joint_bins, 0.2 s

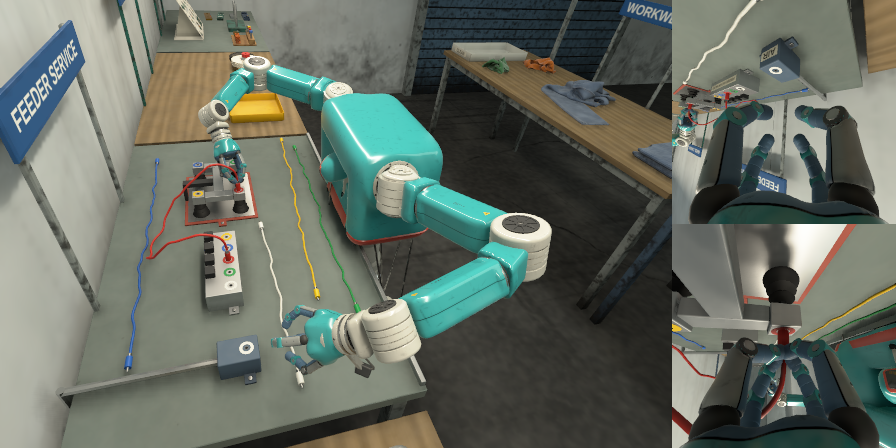R joints 86 60 -79 105 -47 54 78, 413 -83 109, -22 66 -72, -80 30 52, 1, tips 0 -5 117, 4 0 116, 0 10 121, -10 0 121. L joints 95 130 -102 99 -30 60 70, 356 563 193, 59 -49 -64, 4 81 -58, 37, tips 0 25 123, 25 0 123, 0 -25 123, -25 0 123. Torso joints 385. Base. Camera 416 953 782, -24 -74 -63, -97 25 7

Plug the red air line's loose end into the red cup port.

128 128 128 128 128 128 128 17 128 107 140 156 128 147 128 157 150 99 128 150 128 128 128 128 128 128 128 76 128 128 128 128 128 128 128 128 128 128 128 128 128 128 128 128
